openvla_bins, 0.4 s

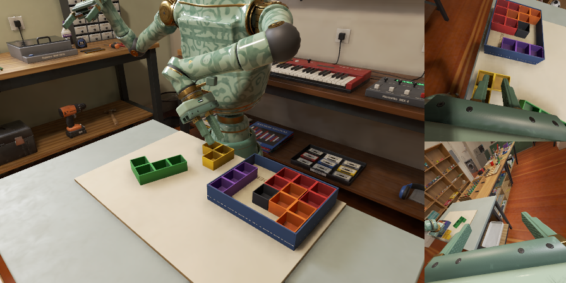R -522 -462 1164, -19 80 -57, -91 7 40, 110. L 7 -10 838, 49 87 -3, -69 36 -63, 28. Camera 1275, -3 -88 -48

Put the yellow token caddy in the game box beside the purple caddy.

128 128 128 128 128 128 255 129 130 128 128 128 129 65
